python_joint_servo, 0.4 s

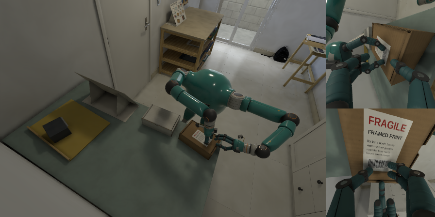R joints 144 21 -83 69 -60 79 71, 451 196 942, -8 24 -97, -99 -13 5, 32, tips 0 -26 146, 12 24 147, -12 23 146. L joints 137 114 -111 111 -12 61 92, 443 249 963, 8 -91 -40, -3 40 -92, 47, tips 0 31 145, 12 -32 146, -12 -33 146. Torso joints 325. Base. Camera 1058 184 1794, -57 -33 -75, -56 82 7
right.servo_j([2.510, 0.366, -1.444, 1.210, -1.047, 1.374, 1.248])
right.gripper.move(0.032)
right.move_thumb(0.000, -0.026, 0.146)
right.move_index(0.012, 0.024, 0.147)
right.move_middle(-0.012, 0.023, 0.146)
left.servo_j([2.389, 1.994, -1.945, 1.942, -0.205, 1.070, 1.602])
left.gripper.move(0.047)
left.move_thumb(0.000, 0.031, 0.145)
left.move_index(0.012, -0.032, 0.146)
left.move_middle(-0.012, -0.033, 0.146)
torso.move(0.325)
base.move(0.000, 0.000, 0.000)

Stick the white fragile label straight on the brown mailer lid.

right.servo_j([2.516, 0.308, -1.431, 1.130, -1.070, 1.546, 0.867])
right.gripper.move(0.034)
right.move_thumb(0.000, -0.027, 0.146)
right.move_index(0.012, 0.023, 0.146)
right.move_middle(-0.012, 0.024, 0.147)
left.servo_j([2.385, 1.989, -1.952, 1.941, -0.203, 1.068, 1.594])
left.gripper.move(0.061)
left.move_thumb(0.000, 0.046, 0.146)
left.move_index(0.012, -0.033, 0.146)
